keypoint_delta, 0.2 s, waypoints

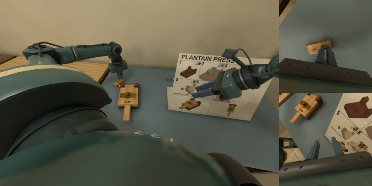R 236 277 255, -48 80 35, 62 2 79, 38. L -138 429 532, 0 100 1, 89 -1 46, 8. Base. Head 42 48. Camera 465, 0 74 67, 100 0 0

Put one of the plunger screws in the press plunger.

L500482496494500497508500505 B500500500
